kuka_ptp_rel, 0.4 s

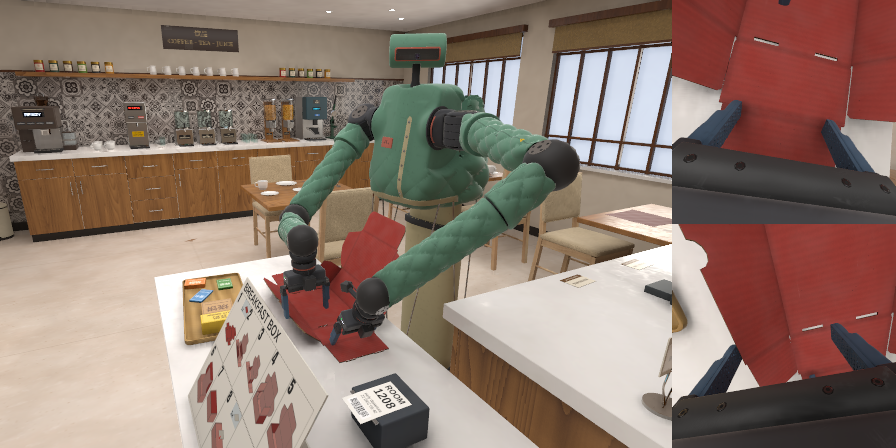R joints 48 0 -60 78 -137 103 166, 747 218 913, -3 2 -100, -97 26 3, 110. L joints 88 57 -126 95 -51 46 -95, 693 351 868, -14 -54 -83, -97 26 0, 100. Torso joints 836. Base. Camera 1375 1091 1499, -62 -73 -29, -76 65 0

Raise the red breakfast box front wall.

R: PTP_REL {A1 -1.78, A2 2.25, A3 0.11, A4 8.27, A5 0.58, A6 3.66, A7 3.69}
R: GRIP(94.0)
L: PTP_REL {A1 -0.03, A2 -0.07, A3 0.01, A4 -0.09, A5 0.04, A6 0.03, A7 -0.01}
L: GRIP(100.0)
